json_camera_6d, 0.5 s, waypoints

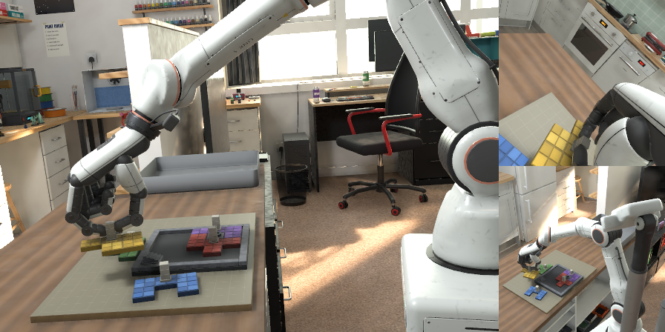R -250 124 925, 7 97 21, -96 12 -25, 1, tips 25 49 154, 26 79 156, 9 62 98, -14 57 88, -29 54 78. Camera 389, -7 -97 -21
{"arm": {"position": [-0.250, 0.124, 0.925], "rotation": [0.272, 0.190, -0.943, -0.960, 0.120, -0.252], "gripper": 0.001, "thumb": [0.025, 0.049, 0.154], "index": [0.026, 0.079, 0.156], "middle": [0.009, 0.062, 0.098], "ring": [-0.014, 0.057, 0.088], "little": [-0.029, 0.054, 0.078]}}

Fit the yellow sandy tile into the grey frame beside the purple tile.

{"arm": {"position": [-0.223, 0.110, 0.978], "rotation": [0.723, 0.094, -0.684, -0.688, 0.190, -0.701], "gripper": 0.000, "thumb": [0.026, 0.060, 0.149], "index": [0.029, 0.067, 0.149], "middle": [0.009, 0.062, 0.098], "ring": [-0.014, 0.057, 0.088], "little": [-0.028, 0.054, 0.077]}}
